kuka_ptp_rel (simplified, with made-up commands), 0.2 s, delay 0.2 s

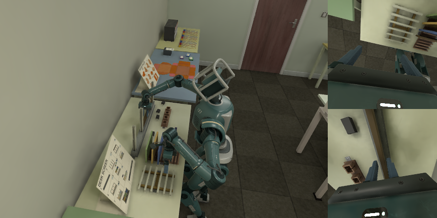R joints 88 40 -107 72 -86 72 -59, 553 -283 119, 0 0 -100, 100 0 0, 26. L joints 107 98 -77 125 106 -115 30, 269 420 353, 0 0 -100, 0 -100 0, 110. Torso joints 376. Base. Camera 203 1287 1342, 10 -81 -58, -99 -16 5

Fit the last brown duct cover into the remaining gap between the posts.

R: PTP_REL {A1 3.15, A2 5.77, A3 0.25, A4 10.97, A5 -0.86, A6 2.21, A7 5.13}
R: GRIP(28.1)
